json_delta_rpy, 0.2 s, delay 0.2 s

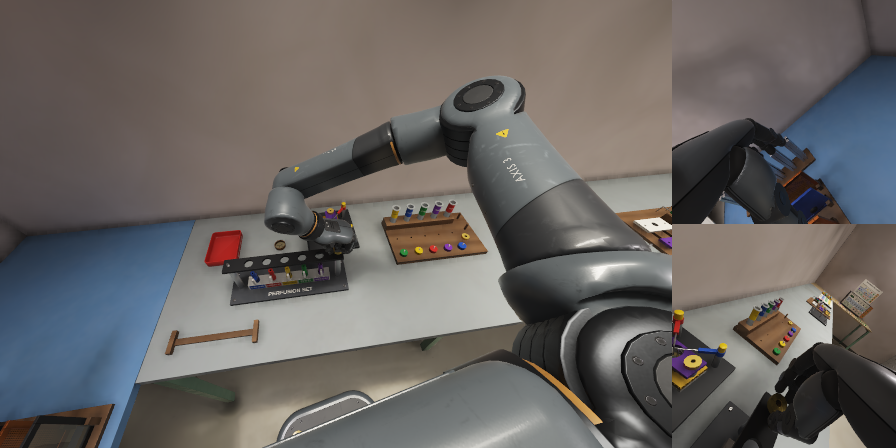R 475 -138 154, 5 -6 -100, -7 -100 5, 21, tips 16 26 124, 25 66 125, 6 61 125, -14 43 56. L 349 603 287, 0 0 -100, -23 -97 0, 96, tips 17 13 122, 29 -106 123, 6 -107 125, -18 -107 121. Base. Head -17 48. Camera 125 -23 654, 64 -20 -74, -30 -95 0

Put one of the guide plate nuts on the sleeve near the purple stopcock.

{"right": {"position": {"x": 0.4, "y": 0.1, "z": -1.1}, "rotation": {"roll": 0.1, "pitch": 1.3, "yaw": 21.8}, "grip": 0.37, "index": {"index_x": 0.0, "index_y": 0.9, "index_z": 0.0}, "middle": {"middle_x": 0.0, "middle_y": 2.9, "middle_z": 0.0}, "ring": {"ring_x": 0.1, "ring_y": -0.6, "ring_z": 3.3}}}
